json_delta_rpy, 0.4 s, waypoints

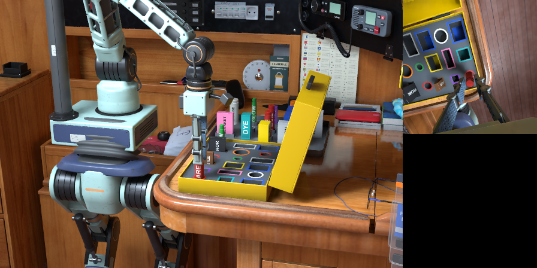R -224 -337 109, 0 0 -100, -100 0 0, 27. Base. Camera -1704 -760 720, 91 26 -34, 27 -96 -1

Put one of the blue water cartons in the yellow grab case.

{"arm": {"position": {"x": 24.5, "y": -10.4, "z": 65.1}, "rotation": {"roll": -0.2, "pitch": 0.1, "yaw": 8.7}, "grip": 0.33}, "base": {"forward": 0.1, "left": 0.0, "turn_left": 0.0}}
